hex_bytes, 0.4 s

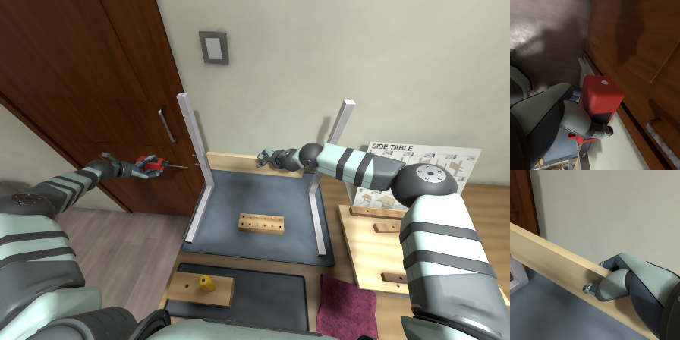R 15 500 481, -56 82 8, 9 -4 100, 9, tips 12 30 104, 19 51 107, 2 51 108, -10 51 103. L -437 538 530, 57 4 82, -5 -100 8, 35, tips 10 -10 106, 22 -55 107, 3 -61 105, -11 -61 102. Base. Head 6 48. Camera 700, 0 74 67, 100 0 0

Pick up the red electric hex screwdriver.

83E80984981B7F5813FFF7F88037F28008008008017F47FC80D80380A800800800800800800C01800800800800800800800800800800800800800800800800800
